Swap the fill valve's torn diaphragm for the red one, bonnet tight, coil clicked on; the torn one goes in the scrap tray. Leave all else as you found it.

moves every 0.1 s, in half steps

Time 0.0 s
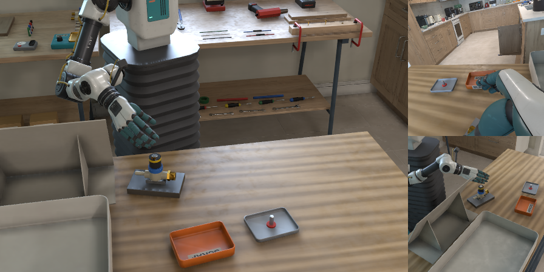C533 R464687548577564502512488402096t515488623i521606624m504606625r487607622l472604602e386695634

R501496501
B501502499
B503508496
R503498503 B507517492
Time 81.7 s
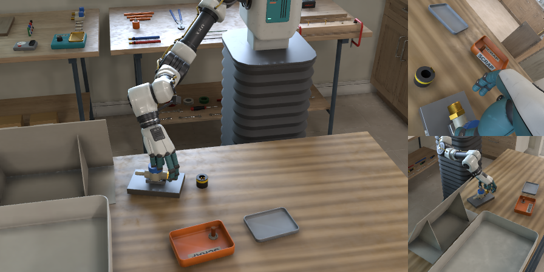C533 R473716539500600500550500413066t522509624i524590626m506590625r490540566l478539560e475680637

R519496482t494508500
R512498481t494501501
R508496480t494497501
R501496479t494495500
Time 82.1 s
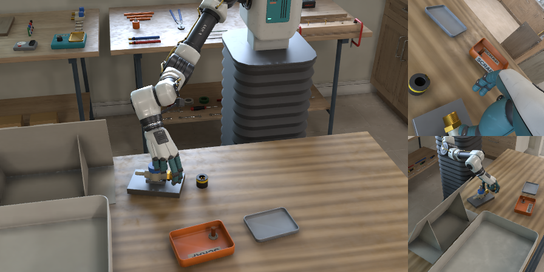C533 R475716535501600500550500413063t518512625i524590626m506590625r490540566l478539560e479680632

R495496479t494494500
R488496481t493494499
R482496484t493492499
R477498490t493492499
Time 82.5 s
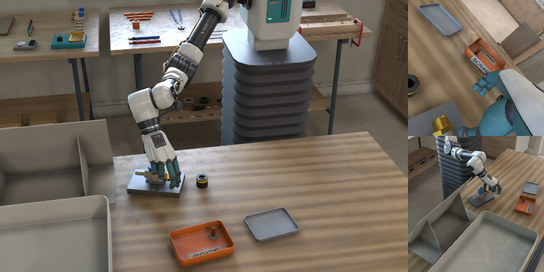C533 R474716531501600500549500413064t516510625i524590626m506590625r490540566l478539560e482677627

R474498495t493490499
R472498504t495489499
R470498505t497488499
R473498497t499487499
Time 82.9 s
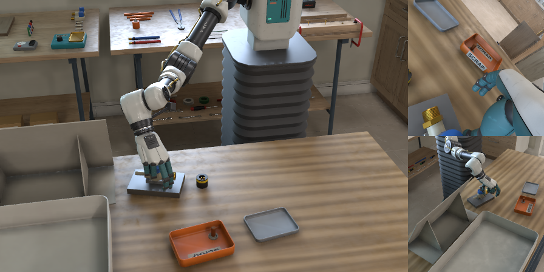C533 R468716530500600500550500413068t509507624i524590626m506590625r490540566l478539560e481674625

R482498487t502487499
R484496494t504491499
R482496508t504502500
R478496524t503506501
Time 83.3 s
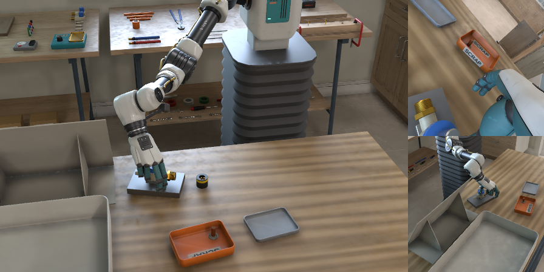C533 R464716529500600500550500413076t513499624i524590626m506590625r490540566l478539560e481670622

R482496535499498501500t502506501
R494494557499488501500
R509494576500474500500t501502500
R516494574500464500500
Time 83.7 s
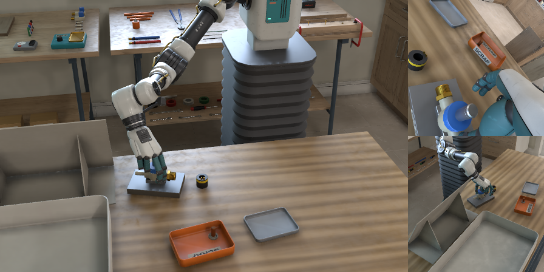C533 R463716540500600500558500419071t515504624i524590626m506590625r490540566l478539560e474674632

R514494556501464499500
R510496531501476499500
hold
hold
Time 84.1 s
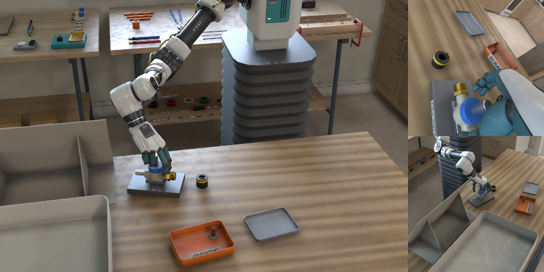C533 R465716545500600500569500428071t515504624i524590626m506590625r490540566l478539560e469674636

hold
hold
Rt500505500i500496500m500495500
hold
Rt500505500i500496500m500495500
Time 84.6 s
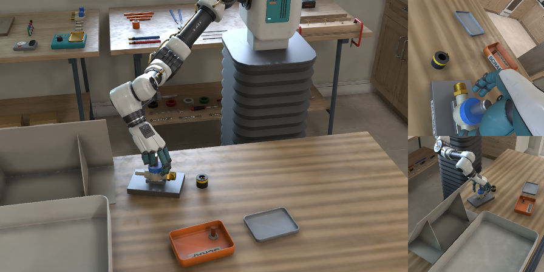C533 R465716545500600500569500428064t515507624i524587626m506586625r490540566l478539560e469674636

Rt500505500i500496500m500495500
Rt500505500i500495500m500495500
Rt500504500i500495500m500495500
Rt500504500i500495500m500495500
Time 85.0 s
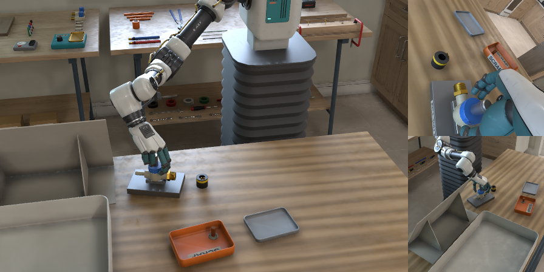C533 R465716545500600500569500428053t515513624i524581626m506580625r490540566l478539560e469674636

Rt500504500i500495500m500495500
Rt500504500i500495500m500495500
Rt500504500i500494500m500495500
Rt500504500i500494500m500495500
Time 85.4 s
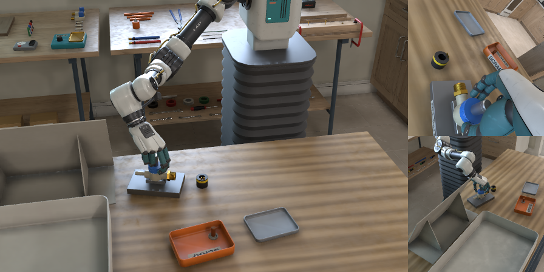C533 R465716545500600500569500428042t515517624i524574626m506573625r490540566l478539560e469674636

Rt500504500i500494500m500495500
Rt500499500i500494500m500500499
Rt500508499i499496499m500496499
Rt502526494i498489497m499488496r500500498l500500498
Rt503534490i498485496m499484495r500500497l501500497
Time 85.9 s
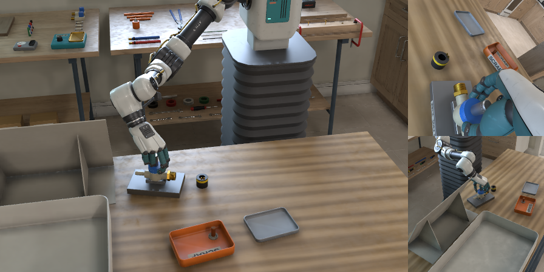C533 R465716545500600500569500428036t515519624i524570626m506571625r490540565l478539559e469674636

R500496503500514500500t503532490i498485495r500500497
R501496501500540500500t503532490i498483495m500483494r500500497l501501497
R500496503500568500500r500500497
R502496504499586501500r500500497l500500498
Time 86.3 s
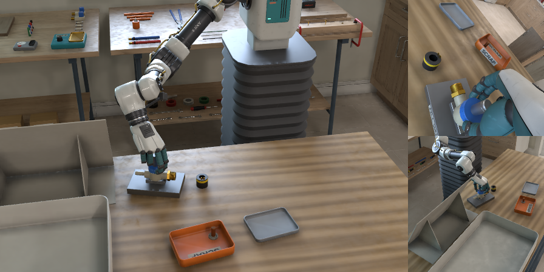C533 R465716545500600501551500414035t515521624i524569625m506571625r490540561l479540555e467677642

R502496504499590501500r500500497l500500498
R503496503500580500500t503536487i497481494m500481493l500500498
R503496503500568500500t504540484i497479493m499479491r500501498l500501498
R502496504500560500500t505543482i496477492m499477490l500501498
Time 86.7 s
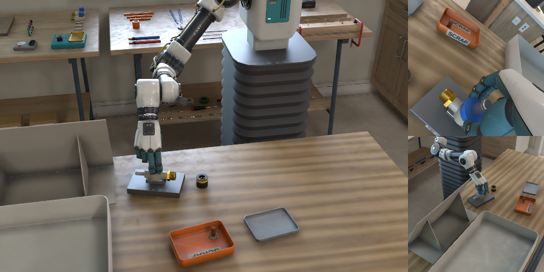C533 R465716545501600500500500400034t514521624i525569625m506571625r490540558l479540553e470683648

R502496504500558500500t506543482r499501498
R502496504501560501500i497476492r499501499l500501499
R502496504501560501500
R502496504501558501500r500502499
